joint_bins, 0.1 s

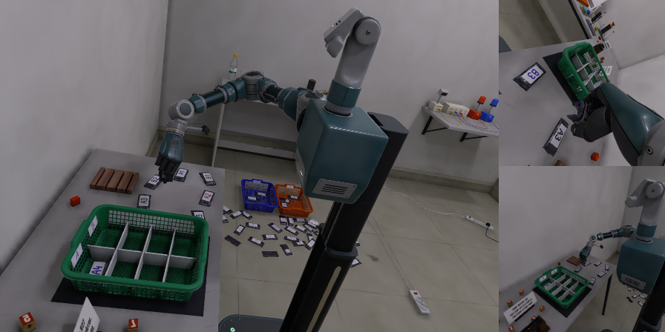R joints 76 64 -93 104 115 -49 -85, 485 -158 138, 28 8 -95, -25 97 1, 23, tips 15 20 125, 15 73 126, 7 43 71, -10 41 65, -21 39 59. Torso joints 766. Base. Camera 371 823 784, -13 -86 -49, -98 4 21

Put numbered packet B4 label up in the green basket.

133 116 123 125 121 136 144 51 128 128 128 128 128 128 128 128 128 128 128 128 128 128 128 127 128 128 128
